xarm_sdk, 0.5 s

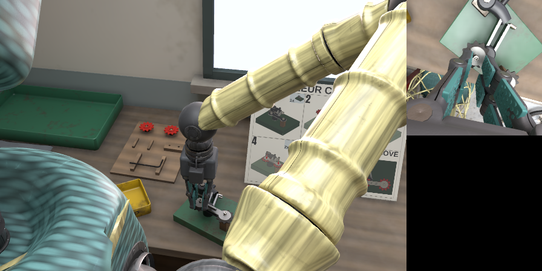R 555 -125 110, 0 0 -100, -2 -100 0, 17. Camera -182 -251 897, 77 12 -62, 15 -99 -1
arm.set_servo_cartesian([554.9, -124.7, 110.1, -179.9, 0.2, -0.9])
arm.set_gripper_position(129)

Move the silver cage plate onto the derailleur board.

arm.set_servo_cartesian([553.8, -138.9, 119.0, -180.3, 0.0, -49.8])
